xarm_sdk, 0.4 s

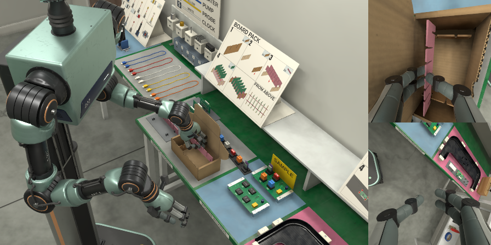R 440 -217 291, 47 15 -87, 89 -8 46, 20, tips 0 -19 145, 12 18 146, -12 18 146. L 381 312 80, 30 23 -93, -61 -70 -37, 0, tips 0 1 142, 12 -13 148, -12 -13 147. Base. Camera 656 -916 1341, -20 72 -67, 96 26 0
right.set_servo_cartesian([440.3, -216.7, 290.8, 152.3, -9.7, 90.0])
right.set_gripper_position(133)
right.move_thumb(0.0, -19.2, 145.2)
right.move_index(11.5, 17.6, 146.4)
right.move_middle(-11.5, 17.6, 146.4)
left.set_servo_cartesian([381.0, 311.7, 79.9, -158.2, -3.7, -42.9])
left.set_gripper_position(0)
left.move_thumb(0.0, 1.0, 142.1)
left.move_index(11.5, -12.9, 148.2)
left.move_middle(-11.5, -12.9, 147.5)
base.move(0.0, 0.0, 0.0)

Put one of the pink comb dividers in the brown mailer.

right.set_servo_cartesian([439.8, -215.8, 291.2, 152.2, -9.7, 90.0])
right.set_gripper_position(137)
right.move_thumb(0.0, -19.5, 145.1)
right.move_index(11.5, 18.1, 146.4)
right.move_middle(-11.5, 18.1, 146.4)
left.set_servo_cartesian([380.2, 313.1, 69.9, -158.3, -4.9, -43.2])
left.move_thumb(0.0, -8.6, 137.2)
left.move_index(11.5, -4.3, 145.2)
left.move_middle(-11.5, -3.4, 143.6)
base.move(0.1, 0.0, 0.0)
